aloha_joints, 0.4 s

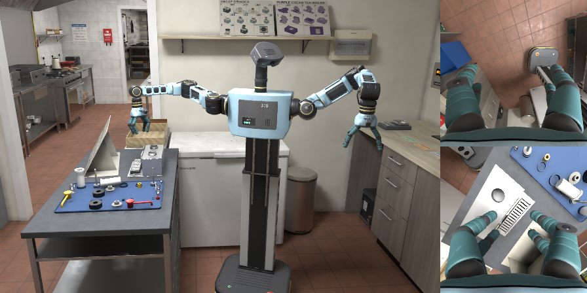R joints 79 137 -84 86 105 -91 -21, 77 -674 261, 7 10 -99, 87 -50 1, 51, tips 19 -34 131, 19 34 131, -19 33 131, -19 -34 131. L joints 20 129 -21 106 -54 84 -90, 344 478 368, 0 0 -100, 0 -100 0, 112, tips 19 66 131, 19 -66 131, -19 -66 131, -19 66 131. Torso joints 832. Base. Camera 1867 301 820, -91 -26 -31, -27 96 1
[0.342, 2.246, -0.358, 1.846, -0.945, 1.466, -1.569, 1.00, 0.019, 0.066, 0.131, 0.019, -0.066, 0.131, -0.019, -0.066, 0.131, -0.019, 0.066, 0.131, 1.375, 2.397, -1.459, 1.502, 1.833, -1.593, -0.363, 0.46, 0.019, -0.034, 0.131, 0.019, 0.034, 0.131, -0.019, 0.033, 0.131, -0.019, -0.034, 0.131, 0.832, 0.000, 0.000, 0.000]

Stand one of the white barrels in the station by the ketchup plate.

[0.345, 2.246, -0.360, 1.846, -0.945, 1.467, -1.570, 1.00, 0.019, 0.066, 0.131, 0.019, -0.066, 0.131, -0.019, -0.066, 0.131, -0.019, 0.066, 0.131, 1.319, 2.257, -1.281, 1.471, 1.897, -1.787, -0.572, 0.46, 0.019, -0.034, 0.131, 0.019, 0.034, 0.131, -0.019, 0.034, 0.131, -0.019, -0.034, 0.131, 0.832, 0.000, 0.000, 0.000]
